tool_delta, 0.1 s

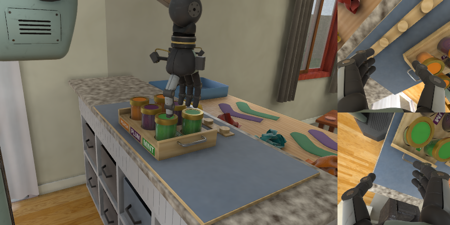R 37 207 637, 0 100 1, 49 0 87, 86, tips 0 -52 144, 23 51 147, 0 51 147, -23 51 146. L 57 235 1090, 0 100 0, -22 0 -98, 86, tips 0 53 145, 23 -51 146, 0 -51 147, -23 -51 146. Camera 399, 1 34 94, 100 -4 0

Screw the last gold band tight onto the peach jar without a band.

R477483504500500500501t500500500i500500500m500500500r500500500 L500500500500500500501t500501500i500500500m500500500r500500500
